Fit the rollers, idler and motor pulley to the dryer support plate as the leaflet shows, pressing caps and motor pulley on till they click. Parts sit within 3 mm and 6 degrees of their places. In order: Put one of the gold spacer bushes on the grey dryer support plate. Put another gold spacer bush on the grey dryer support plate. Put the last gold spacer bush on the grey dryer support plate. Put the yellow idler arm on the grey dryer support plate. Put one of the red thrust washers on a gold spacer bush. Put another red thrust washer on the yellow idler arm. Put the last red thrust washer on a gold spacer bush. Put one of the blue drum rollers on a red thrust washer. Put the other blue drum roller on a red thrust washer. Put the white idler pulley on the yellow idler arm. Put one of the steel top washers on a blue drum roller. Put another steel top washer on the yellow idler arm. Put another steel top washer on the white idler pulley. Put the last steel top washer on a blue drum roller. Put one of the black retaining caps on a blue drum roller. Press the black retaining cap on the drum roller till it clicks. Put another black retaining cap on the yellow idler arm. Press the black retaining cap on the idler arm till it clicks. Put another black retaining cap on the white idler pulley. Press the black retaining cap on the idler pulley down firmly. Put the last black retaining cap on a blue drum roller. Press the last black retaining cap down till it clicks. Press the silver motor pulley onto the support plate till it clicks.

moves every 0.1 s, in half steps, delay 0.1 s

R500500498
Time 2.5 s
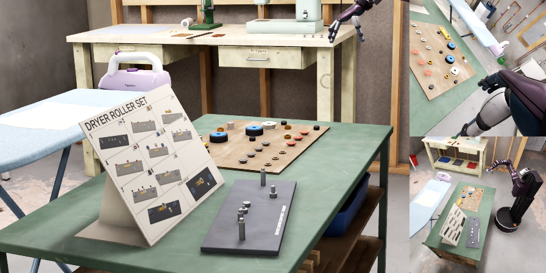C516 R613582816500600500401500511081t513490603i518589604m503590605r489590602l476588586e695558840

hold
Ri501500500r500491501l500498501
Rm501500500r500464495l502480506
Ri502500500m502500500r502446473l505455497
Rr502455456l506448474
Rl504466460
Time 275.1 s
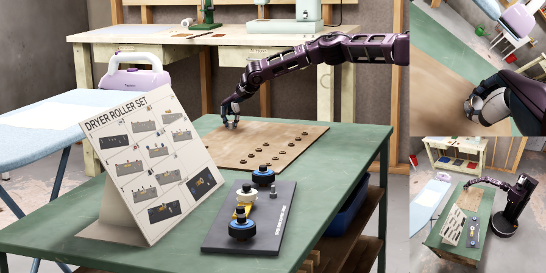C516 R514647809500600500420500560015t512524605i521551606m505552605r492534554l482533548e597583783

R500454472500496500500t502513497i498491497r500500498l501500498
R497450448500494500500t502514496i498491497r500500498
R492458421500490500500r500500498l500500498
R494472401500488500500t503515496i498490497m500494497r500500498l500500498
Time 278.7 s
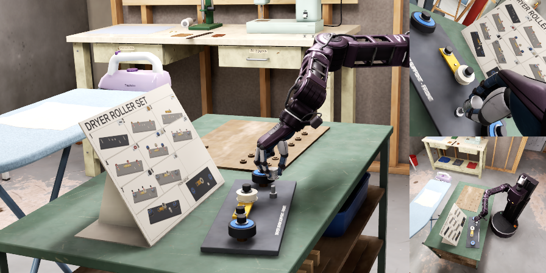C516 R533634638501600500401501485014t513524605i521550606m505551605r492536547l482535543e579574705

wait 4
R502498502
hold
hold
hold
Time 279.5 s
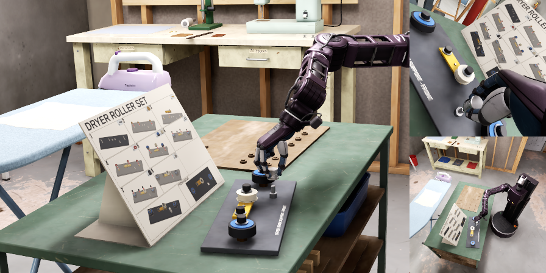C516 R533634639500600500401500485014t513524605i521550606m505551605r492536547l482535543e579574705

R502508498502500504500t502517494
R504516498502500506500
R504518498502500506500
R504514500502500504500
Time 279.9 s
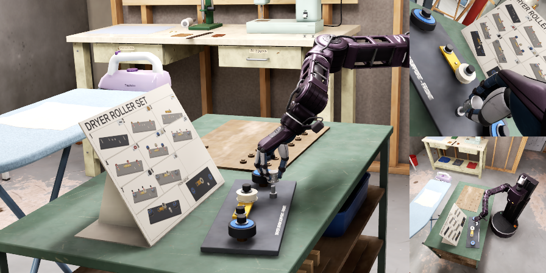C516 R533636638498600501401498485014t513524605i521550606m505551605r492536547l482535543e579575705

R504514500502500502500
R502514500
R502514498
R502514498
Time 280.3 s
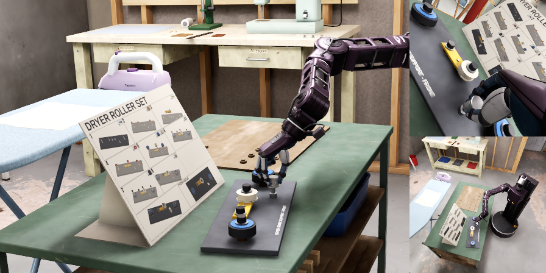C516 R533639639497600502401497485014t513524604i521550606m505551605r492536547l482535543e579577704

R502512500
R502510500
R502510500
R502510498
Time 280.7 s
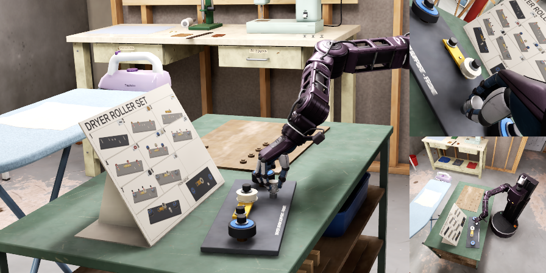C516 R533642639497600502401497485014t513524604i521550606m505551605r492536547l482535543e579579704

R502508498
R502510500
R502514500
R502518500
